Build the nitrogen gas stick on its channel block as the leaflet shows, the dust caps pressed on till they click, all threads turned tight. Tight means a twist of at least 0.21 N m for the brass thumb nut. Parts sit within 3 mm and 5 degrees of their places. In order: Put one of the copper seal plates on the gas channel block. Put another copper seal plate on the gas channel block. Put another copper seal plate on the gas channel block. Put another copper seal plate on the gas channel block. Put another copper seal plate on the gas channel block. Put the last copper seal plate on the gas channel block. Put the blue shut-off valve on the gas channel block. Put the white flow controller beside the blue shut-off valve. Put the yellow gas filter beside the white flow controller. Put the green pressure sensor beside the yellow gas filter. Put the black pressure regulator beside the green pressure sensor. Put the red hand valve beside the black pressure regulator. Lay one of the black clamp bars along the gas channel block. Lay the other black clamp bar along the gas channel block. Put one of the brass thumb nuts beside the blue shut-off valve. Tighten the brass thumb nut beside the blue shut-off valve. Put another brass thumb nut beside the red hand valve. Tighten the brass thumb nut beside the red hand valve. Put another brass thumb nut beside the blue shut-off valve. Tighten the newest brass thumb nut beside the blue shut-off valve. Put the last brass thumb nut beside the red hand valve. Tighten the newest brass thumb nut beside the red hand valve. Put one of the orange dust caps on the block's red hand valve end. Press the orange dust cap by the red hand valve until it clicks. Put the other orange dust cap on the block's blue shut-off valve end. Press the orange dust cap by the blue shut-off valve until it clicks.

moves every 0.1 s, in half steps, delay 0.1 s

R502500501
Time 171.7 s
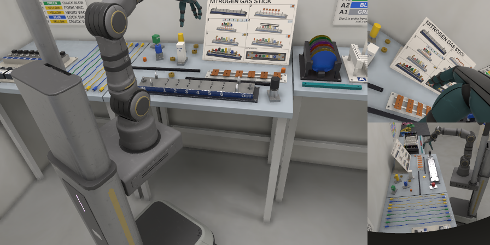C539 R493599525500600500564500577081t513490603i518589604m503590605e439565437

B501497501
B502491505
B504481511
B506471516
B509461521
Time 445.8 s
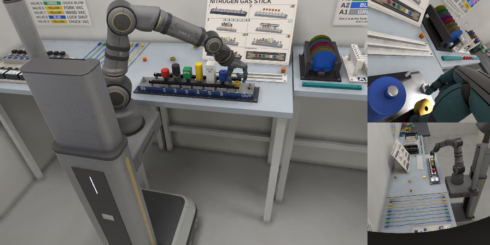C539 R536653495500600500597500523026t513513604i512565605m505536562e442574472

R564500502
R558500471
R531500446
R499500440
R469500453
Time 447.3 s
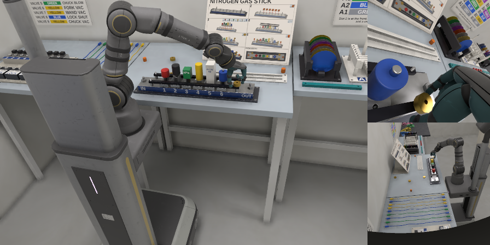C539 R534654492499600499588501547026t513513605i512565605m505536562e443574467

R503498502503378499500
R502498501501378498500
R500500500501378498500
R500500500501378498500
R500502500500378500500
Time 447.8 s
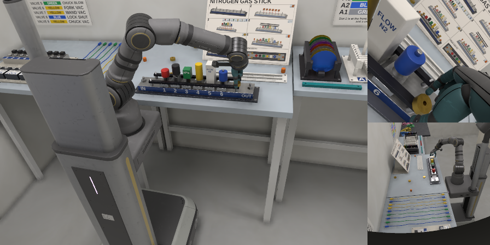C539 R535653493500600500524500597025t513513605i512565605m505536562e458583456

R500502500499378502500
R500502500499380502500
R499500502499398502500
R499500502500434500500
hold
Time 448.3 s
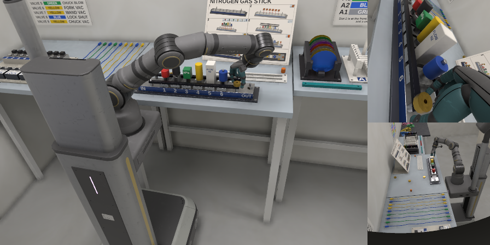C539 R535654492500600500442500581025t513513605i512565605m505536562e476601459

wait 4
R499498502
hold
hold
Rt500505500i500494500
hold
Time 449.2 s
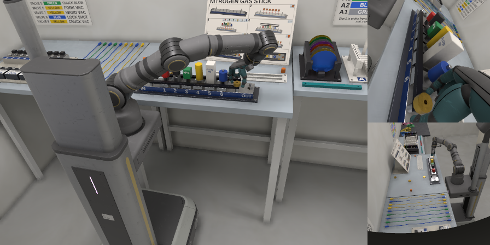C539 R535654492500600500431500573025t513513605i512565605m505536562e479603461

Rt500505500i500494500
Rt500504500i500494500
Rt500504500i500494500
R499500502t500504500i500499500
Rt500500499i501497500
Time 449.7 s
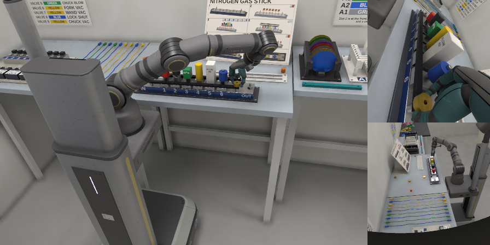C539 R535654493500600500431500573016t513519605i512559606m505536562e478603461

Rt501511497i502486496m500500499
Rt502523492i504474490m500500497
Rt503532487i506466484
R500498500500514500500t504531487i506468484m500500497
R498498499500542500500m500500497
R498498499500568500500t505531487i506469485
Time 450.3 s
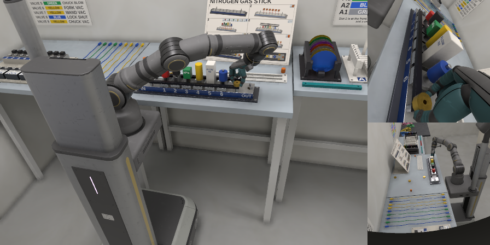C539 R535654493500600500434500575012t512522604i513555605m505536559e478603461

R498498499500580500500m500500497
R498498499499580502500
R498498499500576500500
R498498499500574500500m500500498
R498498499500574500500
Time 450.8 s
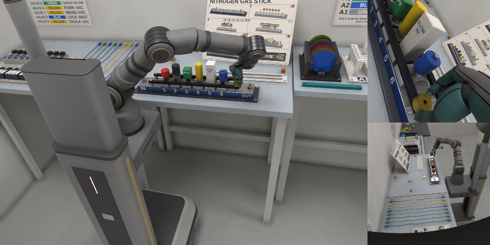C539 R535654493500600500481500598011t510522604i513555605m506537555e469592455

R498498499500574500500
R497498501500574500500t508531487m500501499
R497498501500574500500
R497498501500574500500
R497498501500574500500
